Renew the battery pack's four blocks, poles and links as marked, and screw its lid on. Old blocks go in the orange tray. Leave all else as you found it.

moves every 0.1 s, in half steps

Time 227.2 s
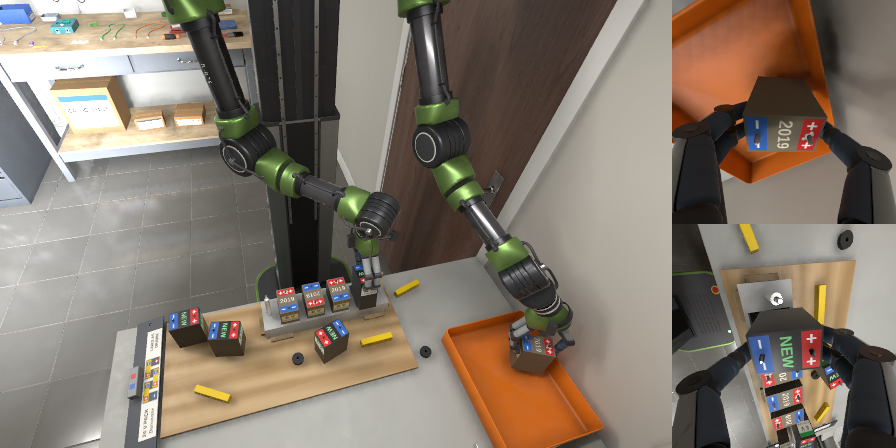C547 R525684380507597475526474407063t500462644i512542647m488542646e451618421 L627697338514597479596481477063t500539644i512459646m488459646e563608421

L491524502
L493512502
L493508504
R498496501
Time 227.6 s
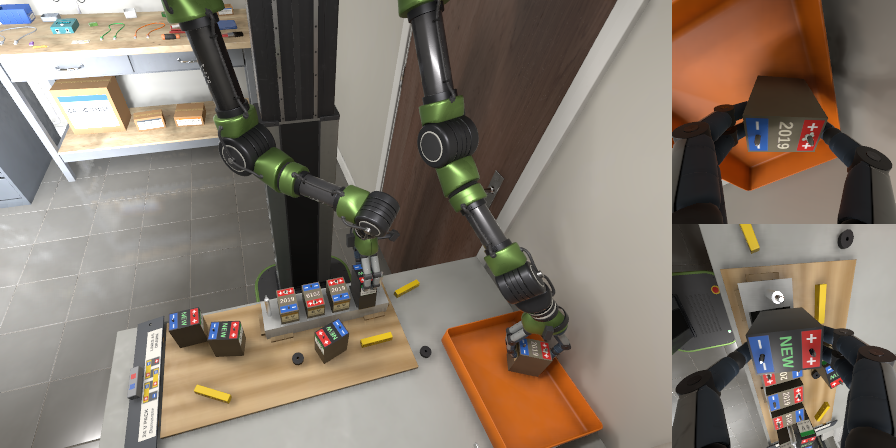C547 R524684380507597475526474407063t500462644i512542647m488542646e451618421 L627700338514597479596482477063t500539644i512459646m488459646e565605418

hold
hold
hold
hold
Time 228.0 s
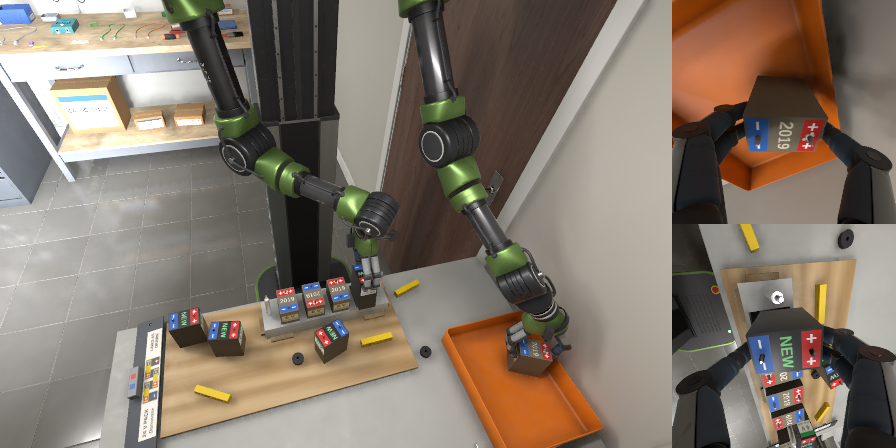C547 R524684380507597475526474407063t500462644i512542647m488542646e451618421 L627700338513597479596482477063t500539644i512459646m488459646e565605417

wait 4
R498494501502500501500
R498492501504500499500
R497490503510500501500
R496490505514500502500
